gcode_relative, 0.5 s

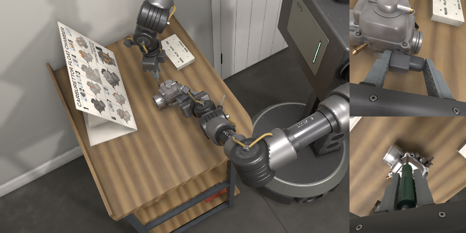R 604 -148 957, 0 0 -100, -42 -91 0, 20. L 523 -86 834, 20 -79 -58, -97 -24 0, 50. Base. Camera 623 654 1989, -3 -50 -86, -96 26 -12

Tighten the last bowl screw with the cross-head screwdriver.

T1 G91 G1 X6.0 Y2.4 Z-0.1 A0.2 B-0.1 C-61.6 S10.4
T2 G91 G1 X0.0 Y0.0 Z0.0 A0.0 B0.0 C0.0 S40.9
